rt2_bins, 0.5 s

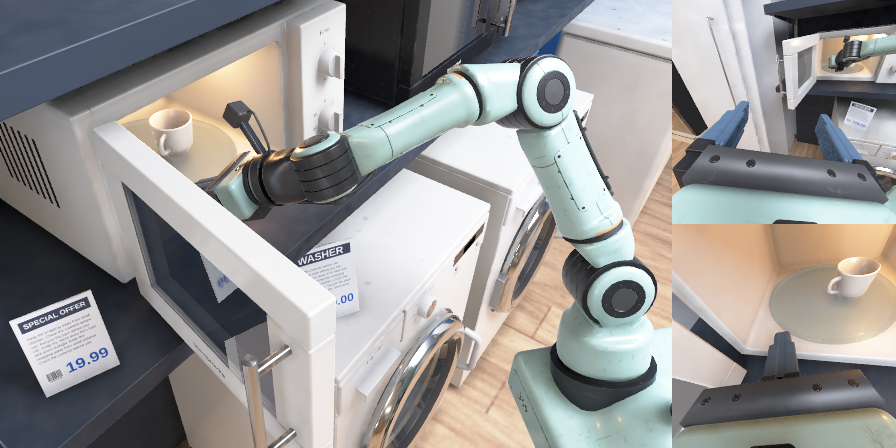R 578 -279 1202, 77 -45 -46, -51 -86 -1, 0. L 186 226 1295, 89 -43 -13, -45 -85 -27, 94. Camera 480 364 1692, -12 -75 -65, -99 15 1

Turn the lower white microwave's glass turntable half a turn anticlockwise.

0 134 124 126 129 131 118 255 128 128 128 128 128 128 0
